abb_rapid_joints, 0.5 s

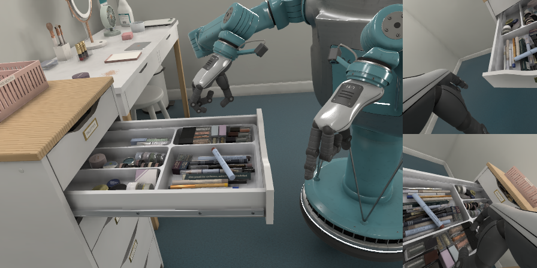R joints 86 45 -58 129 -135 107 -101, 559 -197 108, -1 2 -100, 97 -25 -2, 26, tips 16 16 108, 17 71 108, 6 43 74. L joints 75 25 -44 125 32 -115 57, 564 123 119, 0 0 -100, -100 0 0, 72, tips 15 12 123, 15 -105 124, 6 -43 74. Torso joints 70. Camera 981 335 449, -50 -70 -51, -77 63 -11
T_ROB_R: MoveAbsJ [86.1,45.2,-58.0,128.7,-135.3,106.6,-101.1], vmax, fine, tool0;
T_ROB_R: g_MoveTo 26.1;
T_ROB_R: Set_thumb [16.0,15.9,108.4];
T_ROB_R: Set_index [16.7,70.7,108.0];
T_ROB_R: Set_middle [6.1,43.3,74.1];
T_ROB_L: MoveAbsJ [75.4,25.2,-44.4,125.0,32.2,-115.1,57.4], vmax, fine, tool0;
T_ROB_L: g_MoveTo 71.8;
T_ROB_L: Set_thumb [15.2,12.3,123.0];
T_ROB_L: Set_index [15.1,-105.4,123.7];
T_ROB_L: Set_middle [6.1,-43.5,74.4];
Set_torso [70.5];

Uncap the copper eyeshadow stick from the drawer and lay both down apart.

T_ROB_R: MoveAbsJ [98.5,33.0,-76.0,113.1,-136.0,102.6,-86.7], vmax, fine, tool0;
T_ROB_R: g_MoveTo 15.3;
T_ROB_R: Set_thumb [16.8,21.6,106.6];
T_ROB_R: Set_index [17.2,66.2,107.8];
T_ROB_R: Set_middle [6.1,44.2,74.1];
T_ROB_L: MoveAbsJ [75.4,25.2,-44.3,125.1,32.2,-115.2,57.5], vmax, fine, tool0;
T_ROB_L: g_MoveTo 71.4;
T_ROB_L: Set_thumb [15.2,12.0,123.1];
T_ROB_L: Set_index [15.0,-105.7,124.2];
T_ROB_L: Set_middle [6.1,-43.2,73.8];
